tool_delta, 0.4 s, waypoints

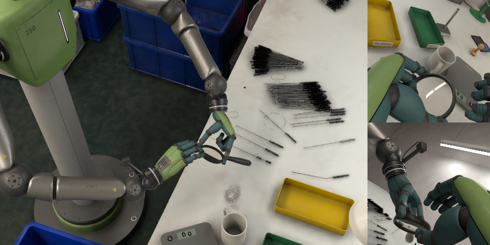R -20 1316 875, 72 54 43, 42 -84 35, 40, tips 15 19 124, 21 74 125, 4 74 125, -12 75 122, -28 77 109. L 43 1352 901, -53 48 -70, -84 -22 49, 54, tips 15 0 125, 15 -93 127, 6 -44 63, -11 -43 56, -22 -42 51. Camera 2227, -3 80 60, 100 4 0

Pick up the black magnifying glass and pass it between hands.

R500499504500500500501t500500500i500501500m500500500r500501500l500500500 L500500500500500500486t501470499i501523501m500501501r500500500l501500500
